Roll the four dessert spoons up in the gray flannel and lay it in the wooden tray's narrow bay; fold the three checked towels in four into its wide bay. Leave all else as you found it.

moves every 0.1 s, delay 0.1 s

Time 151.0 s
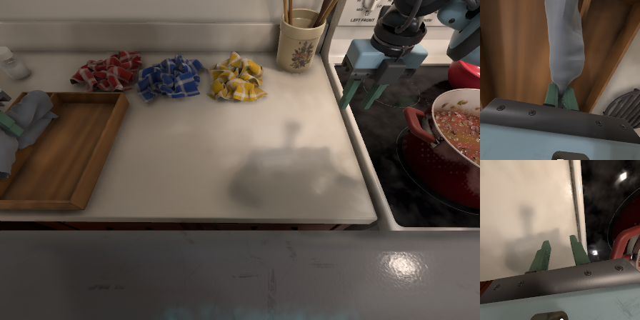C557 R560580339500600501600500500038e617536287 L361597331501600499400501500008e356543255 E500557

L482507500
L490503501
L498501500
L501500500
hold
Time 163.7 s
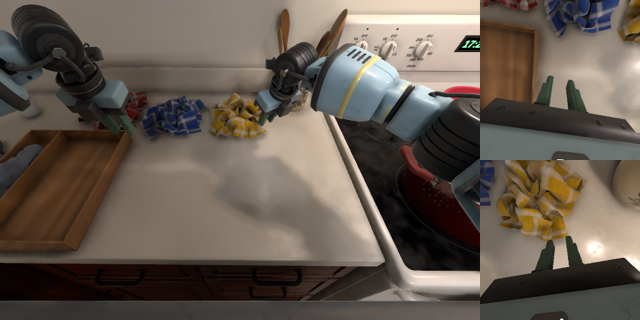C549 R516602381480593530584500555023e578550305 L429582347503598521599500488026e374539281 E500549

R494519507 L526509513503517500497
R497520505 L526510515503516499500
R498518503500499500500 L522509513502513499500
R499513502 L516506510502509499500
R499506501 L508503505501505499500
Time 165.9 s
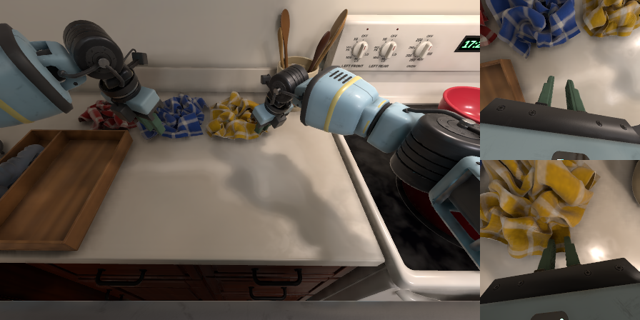C549 R515613384478592532582500557015e572556305 L443587355511597524591500458023e383543289 E500549

R500503500500500500497
hold
R501503500499500500497
hold
R500503500500500499497
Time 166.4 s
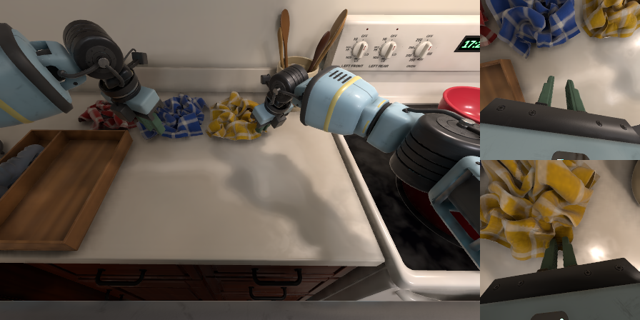C549 R514613384478592531583500556011e572557305 L443587355511597524591500457023e382543289 E500549

hold
R501504500500500500497
hold
R500503500499500500495
hold
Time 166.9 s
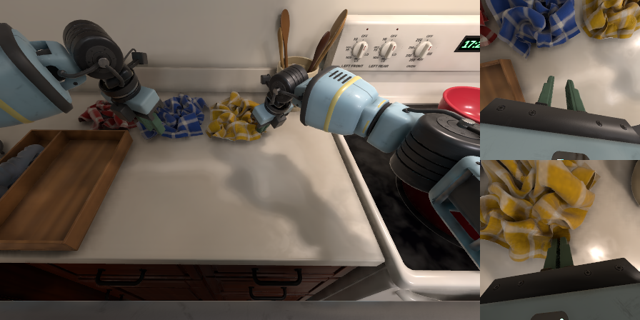C549 R515613384479592532582499557004e572557305 L443587355511597524591500457023e382543289 E500549

hold
hold
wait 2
R502502498500501500500 L504501501
R503500497500502500500 L509502502500501500500
R505497495499503500500 L514503503500502501500
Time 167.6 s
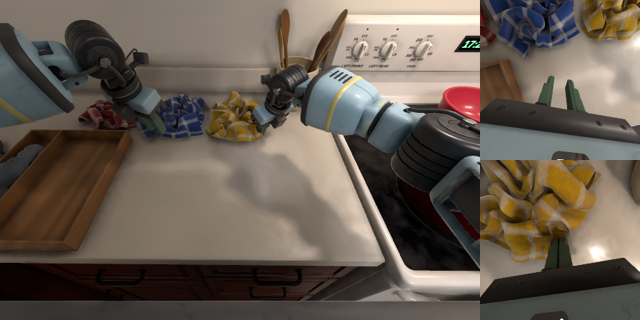C549 R515613384479592532583500556001e573556305 L445587355511597524590500457023e383543289 E500549

R506495493499504500500 L516504503500503501500
R508495491499504499500 L518504503500503500500
R510497489499504499500 L518505502500503499500
R511499487499504500500 L517506502501504500500
R512500487499504500500 L517507502501504500500
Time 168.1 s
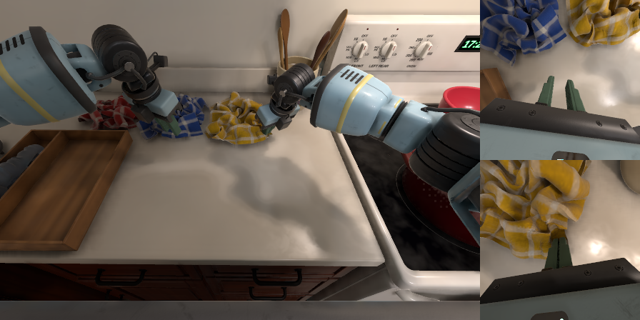C549 R520611378482593532587500549001e581555303 L454590356512597523587501451023e390544294 E500549

R511501487499504500500 L518506502500503500500
R511501487499504499500 L518506502500503500500
R512501486499504499500 L518506502500503500500
R512500486499504500500 L517507502500503500500
R512500487499504500500 L517507502500504500500
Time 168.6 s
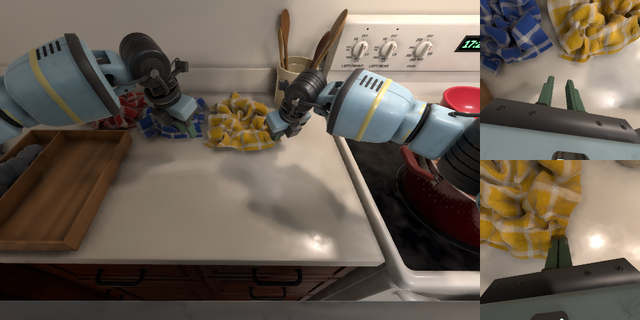C549 R526611371485594532590500543001e589555301 L464593358514596522585500447023e396545297 E500549

R511500487499504499500 L517506501500503500500
R509500489499504499500 L514505501500502500500
R506500493 L509503501500502500500
R503501497 L505502501
R501501499
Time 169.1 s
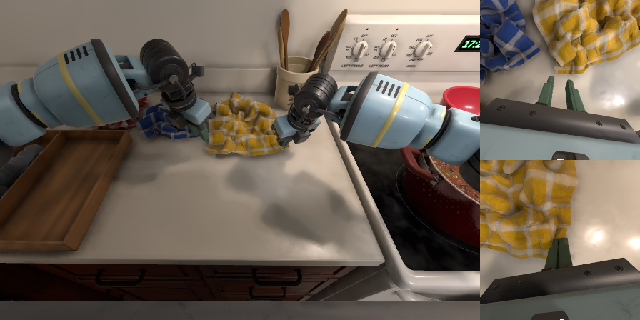C549 R530611366488594532593500538001e596554298 L471596358514597522582501443023e402547300 E500549

hold
hold
L501504501500497500500
L502508503500493500500
R500500500 L504513505500488500500
L506516506500485500500
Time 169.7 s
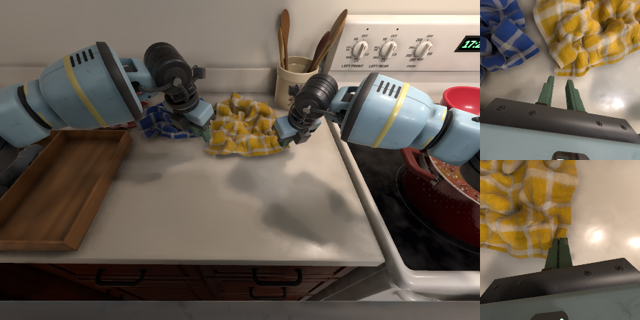C549 R530611366487594531593500538001e596554298 L471598359513597523586501449023e404548301 E500549

L506519506500485500500e511504504
L505519506500486500500
L504518505500490500500
L502519503500495500500
L501516502
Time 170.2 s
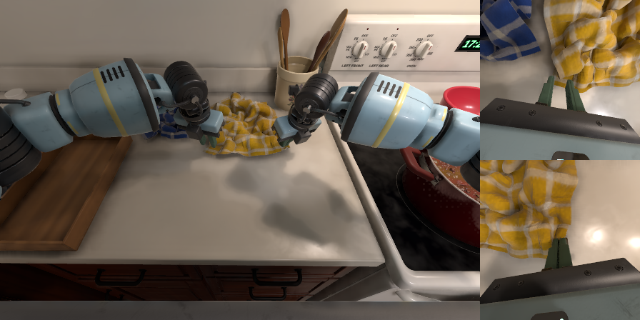C549 R530611366487594531593500538001e596554298 L474608362507597525596500471023e409552302 E500549

R500500500500501500500 L501512502
hold
L500502500
hold
hold
L499501499
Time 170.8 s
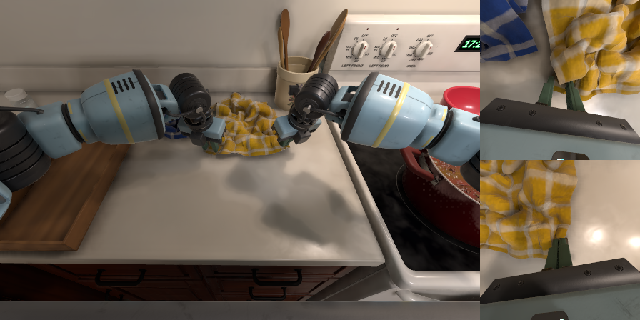C549 R530611366488594532593500537001e596554298 L475613363507597525596500471023e410553303 E500549

L499502497
L499503496
L500503497
L500504499500499500500
L500505500
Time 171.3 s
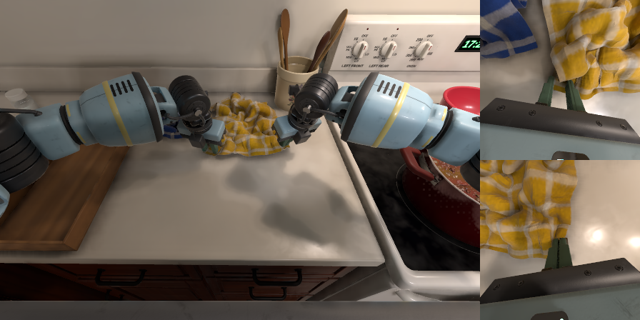C549 R530611366488594532593500537001e596554299 L474613362507596525596500472023e409554302 E500549

L500505500500500500497
L500504500
hold
L500504500499500500497
hold
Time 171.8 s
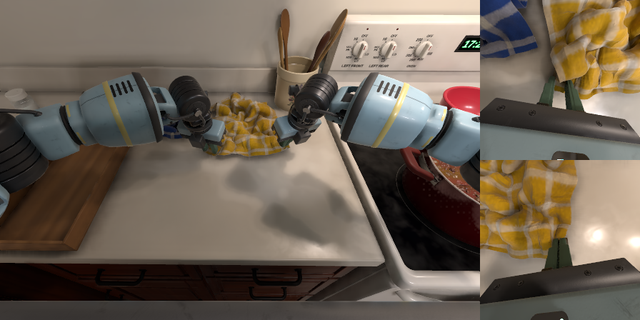C549 R530611366488594532593500537001e596554299 L474613362507596525596500472018e409554302 E500549

L499503500
L499503500500500500497
hold
hold
hold
L500504500500500500497
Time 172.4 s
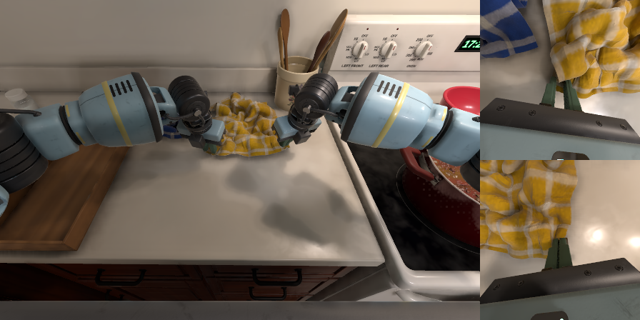C549 R530611366488594532593500537001e596554299 L474613362508596525596500471016e409554302 E500549

hold
L500503500500500500497
hold
L500504500499500501497
hold
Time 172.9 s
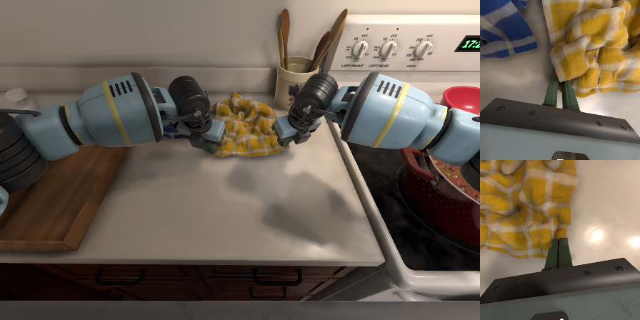C549 R530611366488594532593500537001e596554299 L474613362507596525596500471005e409554302 E500549

L499503500500500500504
hold
L499503501500500500497
L500504501500500500497
hold
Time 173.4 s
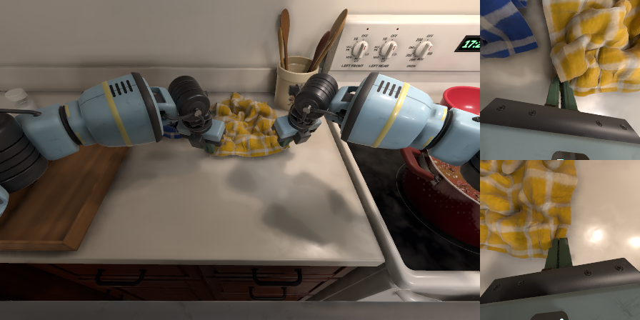C549 R530611366488594532593500537001e596554299 L474613362507596526596500471000e409554302 E500549

L500503500499500500507
hold
L500504500
L500504500500500500495
L500503500
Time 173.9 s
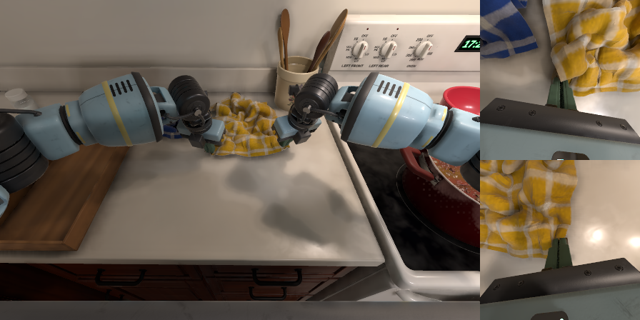C549 R530611366488594532593500537001e596554299 L474613362508596525596500471000e409554302 E500549

hold
hold
L500504500
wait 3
R500499499500501500500 L499501499500499501500
R500497498499503500500 L499498498500498501500
R501495497499504500500 L499494497500497500500
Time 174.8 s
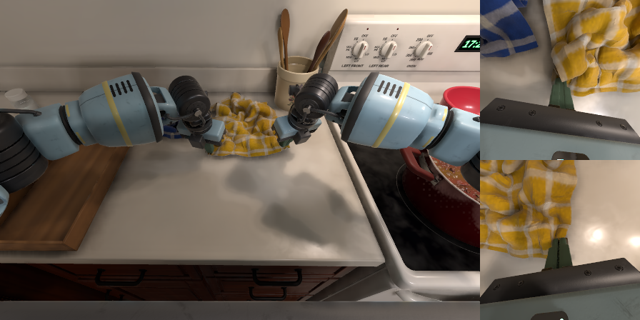C549 R530611365488594531594500535001e596554298 L474613361506596525596501473000e409553302 E500549

R501494495499505500500 L499490495500497500500
R501493494498506499500 L499489494499497500500
R500494494498506499500 L499489495499496500500
R500496495499505500500 L499491497500497500500
R501497497499504500500 L500494498500498500500
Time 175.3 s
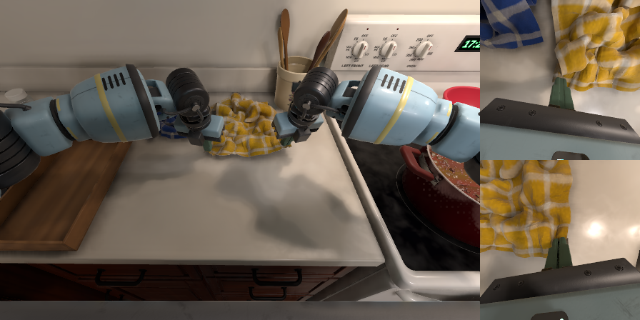C549 R531607362492595530597500526001e596552298 L474607359505597525598500479000e407551302 E500549

hold
L501499499
hold
L500500500
L500501500499500500510
L500502500497500501508
